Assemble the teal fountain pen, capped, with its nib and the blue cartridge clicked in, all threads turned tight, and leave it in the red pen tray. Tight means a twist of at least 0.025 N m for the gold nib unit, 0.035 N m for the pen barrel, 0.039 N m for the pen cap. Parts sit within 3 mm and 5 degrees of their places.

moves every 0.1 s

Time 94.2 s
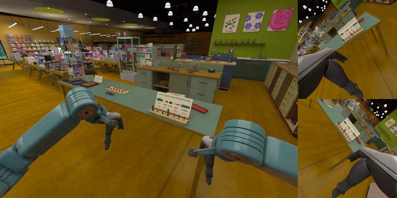C524 R549593324500600500524500597096t515488623i521606624m504606625e607567269 L466586349500600500476500403096t515512623i521394624m504394625e404577301 E514524

hold
B501501499
B505504498
B510508496
B514512493
B519515491
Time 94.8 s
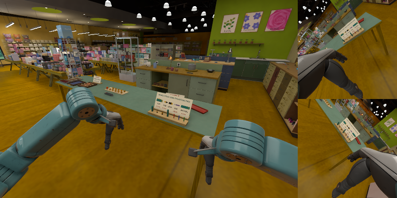C524 R549593324500600500524500597096t515488623i521606624m504606625e607567270 L466586349500600500476500403096t515512623i521394624m504394625e404577301 E514524

B524519489
B528523487
B531526485
B535528484
B539531482
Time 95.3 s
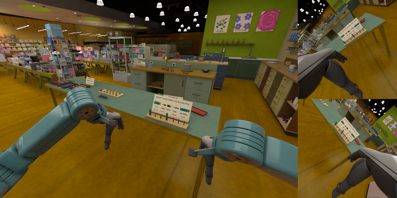C524 R549593324500600500524500597096t515488623i521606624m504606625e607567270 L466586349500600500476500403096t515512623i521394624m504394625e404577302 E514524

B543534480
B546536479
B548538478
B550540477
B553542476
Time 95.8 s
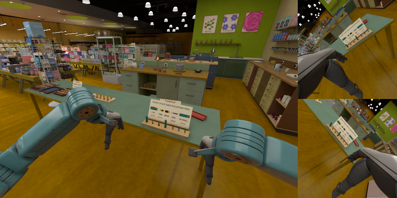C524 R549593324500600500524500597096t515488623i521606624m504606625e607567270 L466586349500600500476500403096t515512623i521394624m504394625e404577302 E514524

B554543475
B555544474
B556544474
B557544474
B557544474
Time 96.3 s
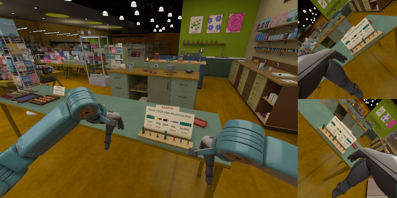C524 R549593324500600500524500597096t515488623i521606624m504606625e607567270 L466586349500600500476500403096t515512623i521394624m504394625e404577302 E514524

B556544474
B555544474
B553543475
B552541476
B550539477
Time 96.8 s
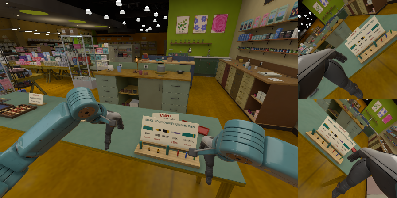C524 R549593324500600500524500597096t515488623i521606624m504606625e607567269 L466586349500600500476500403096t515512623i521394624m504394625e404577301 E514524

B548538478
B545536479
B541533481
B538530483
B534528484
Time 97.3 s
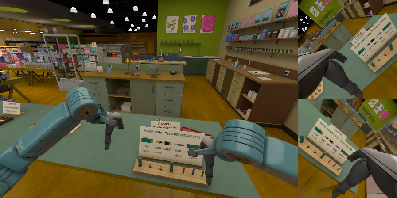C524 R549593324500600500524500597096t515488623i521606624m504606625e607567269 L466586349500600500476500403096t515512623i521394624m504394625e404577301 E514524

B531525485
B527521487
B522518490
B517515492
B513511494
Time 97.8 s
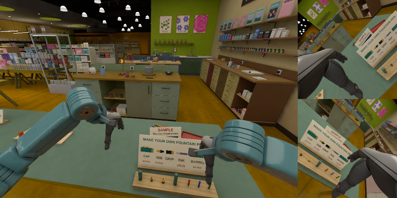C524 R549593324500600500524500597096t515488623i521606624m504606625e607567269 L466586349500600500476500403096t515512623i521394624m504394625e404577301 E514524

B508507496
B504503498
hold
hold
hold
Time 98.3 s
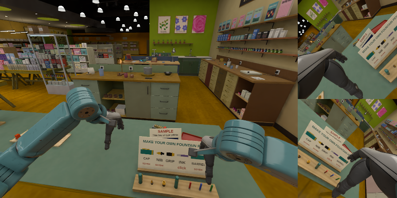C524 R549593324500600500524500597096t515488623i521606624m504606625e606567270 L466586349500600500476500403096t515512623i521394624m504394625e404577301 E514524

hold
hold
hold
R500499500 L500501500
Re500501502 L500504500e502506500
Re500504503 L500508500e503512501
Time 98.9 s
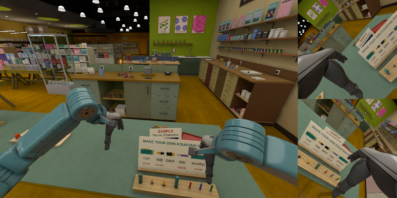C524 R549592323500600500524500597096t515488623i521606624m504606625e607566270 L466586349500600500476500403096t515512623i521394624m504394625e404577301 E514524

Re500507505 L500512500e503516502
Re499508507 L500515501e503519503
Re499509508 L500517500e503521503
Re499509508 L500518500e503522504
Re499509509 L500518500e502522504
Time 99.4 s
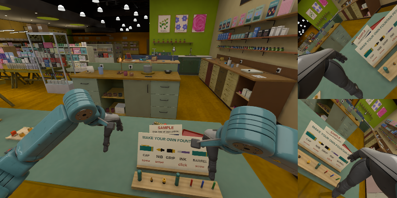C524 R548583321500600500524500597096t515488623i521606624m504606625e606562270 L466586347500600500476500403096t515512623i521394624m504394625e405579300 E514524

Re499509509 L500518500e502521504
Re498508507 L500516500e502519503
R500500500e499507506 L500512500e503516502
Re499505504 L500509500e502512502
R500501500 Le502507501
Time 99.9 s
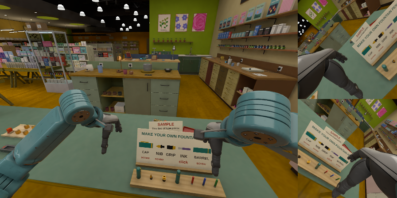C524 R548576319500600500524500597096t515488623i521606624m504606625e604558272 L465586344500600500476500403096t515512623i521394624m504394625e405581299 E514524

hold
L500500499
hold
hold
hold
R500500500 E492508
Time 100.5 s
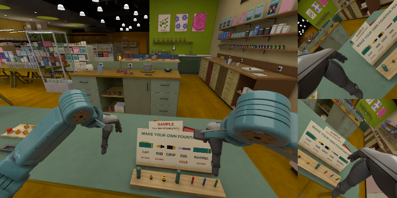C524 R548576319500600500524500597096t515488623i521606624m504606625e604559272 L465586344500600500476500403096t515512623i521394624m504394625e406582299 E514524

E469529
E443555
E428570
E434564
E457541
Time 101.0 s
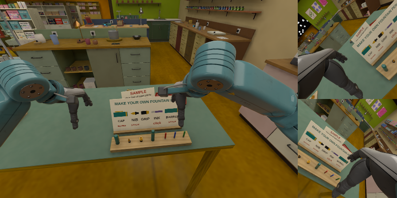C539 R522571329500600500498500600096t515488623i521606624m504606625e589553299 L435580332500600500502500400096t515512623i521394624m504394625e390576273 E498539

hold
hold
hold
hold
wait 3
Ri499500500m500490500
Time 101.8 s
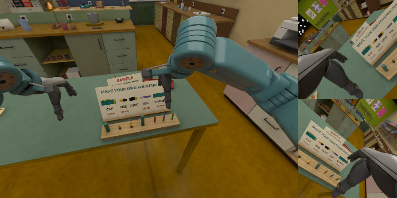C543 R515569331500600500491500600096t515488623i521606624m504606625e584551306 L428579328500600500510500400096t515512623i521394624m504394625e387575265 E494543

Ri497500500m500466493
Ri495500500m501445471
Ri495500500m502450457
Rm502471460
Rm501491478
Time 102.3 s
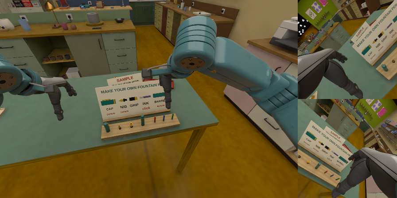C543 R515569331500600500491500600072t515488623i515605624m506545582e584551306 L428579328500600500510500400096t515512623i521394624m504394625e387575265 E494543

Rm500497492
Rm500500495
Rm500500496
hold
Li499500500m500504500
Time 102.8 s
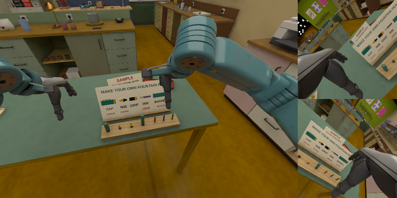C543 R515569331500600500491500600072t515488623i515605624m506544575e584551306 L428579328500600500510500400096t515512623i521394624m504394625e387575265 E494543

Li498500500m500524497
Li496500500m501551480
Li495500500m502556456
Lm501536456
Lm501514472
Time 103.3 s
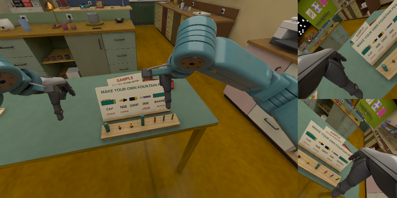C543 R515569331500600500491500600072t515488623i515605624m506544575e584551306 L428579328500600500510500400072t515512623i516396624m506455582e387575265 E494543

Lm501503490
Lm501501494
hold
Lm500500497
hold
R499501499499500501500
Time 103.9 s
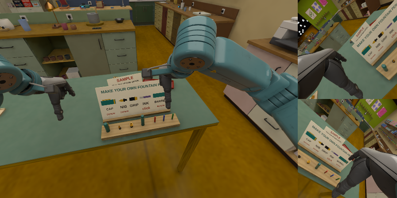C543 R515569331500600500491500600072t515488623i515605624m506544575e584551306 L428579328500600500510500400071t515512623i516396624m506456574e387575265 E494543

R497503497498499502500
R494505495496498505500e503501499
R490506492493498507500e505500499
R488507489491498509500e506500498
R485508485488498512500e507502497
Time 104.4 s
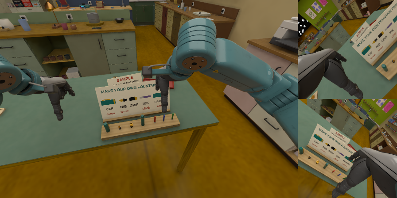C543 R510572327490599490487508599072t515488623i515605624m506544575e585552306 L428578328500600500510500400071t515512623i516396624m506457574e387575265 E494543

R483508481485498515500e509503496
R481506478482499517500e510503496
R478503475479501519500e510503496
R477498472475503522500e512504494
R477492470471504523500e515504493
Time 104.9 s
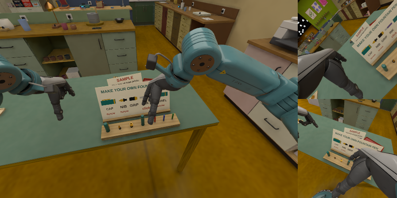C543 R498573314459581458480537591072t515488623i515605624m506544575e590553303 L428579328500600500510500400071t515512623i516396624m506457574e387575265 E494543

R479484470467506525500e516504492
R480476473464509526500e515505492
R482467480460513526500e515505491
R485458489456515527500e516504490
R490452502452518527500e516504490
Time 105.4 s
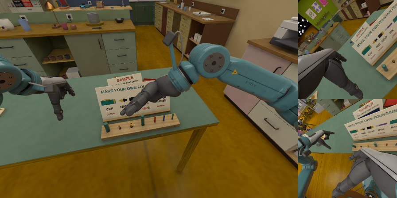C543 R486556301424513436466576555072t515488623i515605624m506544575e598555299 L428579328500600500510500400071t515512623i516396624m506457574e387575265 E494543

R496451517449520526500e517504489
R503452533446522526500e516504488
R511456546444524527500e515506488
R516464555441524528500e510513489
R521473560439522529500e504519491
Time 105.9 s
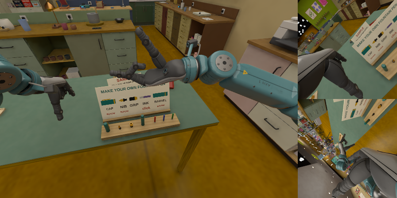C543 R489529322424435502435575492072t515488623i515605624m506544575e605558293 L428578328500600500510500400071t515512623i516396624m506457574e387575265 E494543

R526482555443518529500e503518491
R529491541452515524500
R529499529460512518500
R527506522464510513500e510502491
R524514518466509509500e510500491
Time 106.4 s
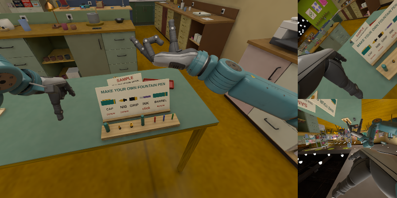C543 R505525346461446575408523469072t515488623i515605624m506544575e609563289 L428579328500600500510500400071t515512623i516396624m506457574e387575265 E494543

R521523513466508506500e510498491
R519528507466508504500e510498491
R516533501466506502500e509498492
R514536495468505500500e509497492
R512537488469503498500e508497492
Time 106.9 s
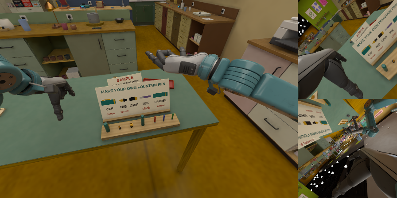C543 R516543349475499597403499475072t515488623i515605624m506544575e615561284 L428579328500600500510500400071t515512623i516396624m506457574e387575265 E494543

R511536483470502496500e508497493
R510535478472501495500e507497493
R509533475474500494500e506496494
R508530473477499494500e506497494
R508526472479498494500e505498494
